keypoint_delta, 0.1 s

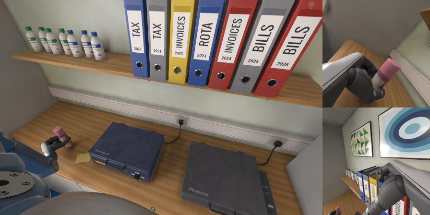R 163 -41 438, -72 66 19, -10 -38 92, 136, tips 21 -15 175, 30 148 177, 6 149 178, -18 150 173, -40 147 146. L -713 823 652, 18 32 93, 98 0 -19, 45, tips 23 -27 177, 30 -93 178, 6 -94 177, -18 -91 173, -39 -91 155. Head 24 39. Camera 923, 0 63 77, 100 0 0

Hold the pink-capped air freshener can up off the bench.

R500500500500500500500500500 L500501499484499504514500498t501462490i499522493m500510497r501506498l500501500
